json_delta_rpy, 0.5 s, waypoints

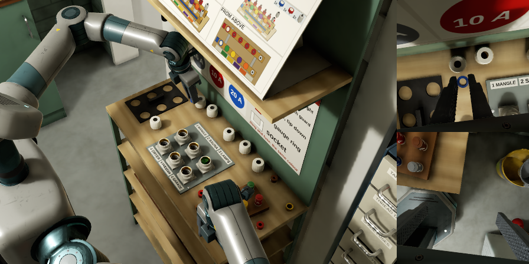R 386 -313 114, -1 0 -100, -5 -100 0, 128. L 676 204 77, 24 -1 -97, -5 -100 -1, 21. Base. Camera 54 -696 1202, 37 52 -77, 81 -59 -1

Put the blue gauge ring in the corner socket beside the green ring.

{"right": {"position": {"x": 0.1, "y": -0.4, "z": -0.1}, "rotation": {"roll": 0.0, "pitch": 0.0, "yaw": 0.1}}, "left": {"position": {"x": -130.7, "y": -155.2, "z": -0.6}, "rotation": {"roll": -0.2, "pitch": 0.4, "yaw": -0.1}, "grip": 0.00}, "base": {"forward": 0.1, "left": 0.2, "turn_left": 0.0}}
